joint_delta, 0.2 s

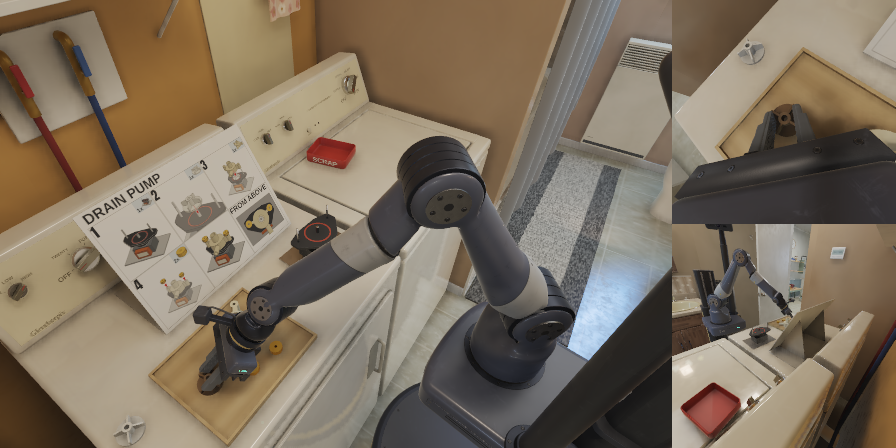R joints -45 42 87 43 15 125, 454 458 36, 31 57 -76, 88 -47 1, 26. Torso joints 511. Camera 42 553 757, 49 -54 -69, -75 -67 0

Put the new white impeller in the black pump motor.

R502478506463513538536
